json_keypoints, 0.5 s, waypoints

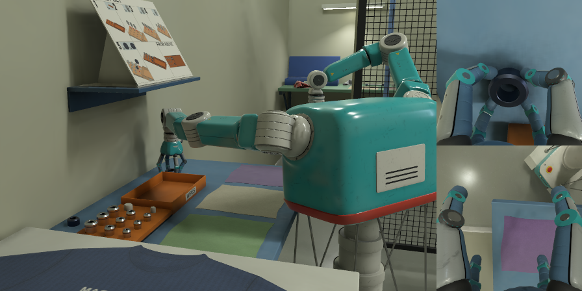R 434 -213 142, 0 0 -100, 0 100 0, 126, tips 0 -73 123, 72 0 123, 0 72 123, -72 0 123. L 673 285 16, 8 -1 -100, -7 -100 0, 44, tips 0 28 122, 29 0 122, 0 -30 123, -29 0 122. Base. Camera -841 984 488, 84 -50 -22, -51 -86 -1
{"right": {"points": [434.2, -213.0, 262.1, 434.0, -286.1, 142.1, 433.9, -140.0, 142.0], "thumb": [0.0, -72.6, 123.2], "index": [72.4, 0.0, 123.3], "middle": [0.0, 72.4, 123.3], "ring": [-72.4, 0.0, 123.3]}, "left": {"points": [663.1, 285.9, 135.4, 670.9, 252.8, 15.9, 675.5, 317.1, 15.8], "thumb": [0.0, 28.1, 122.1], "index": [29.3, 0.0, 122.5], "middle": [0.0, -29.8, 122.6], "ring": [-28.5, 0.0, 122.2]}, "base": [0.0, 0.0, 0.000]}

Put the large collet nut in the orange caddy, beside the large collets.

{"right": {"points": [434.0, -213.1, 262.1, 433.9, -286.2, 142.2, 433.9, -140.1, 142.1]}, "left": {"points": [656.1, 288.5, 174.5, 664.4, 262.6, 55.0, 668.0, 312.4, 54.9], "thumb": [0.0, 15.8, 117.3], "index": [8.6, 0.0, 114.4], "middle": [0.0, -9.0, 114.4], "ring": [-9.3, 0.0, 114.9]}, "base": [-0.3, 0.0, 0.000]}
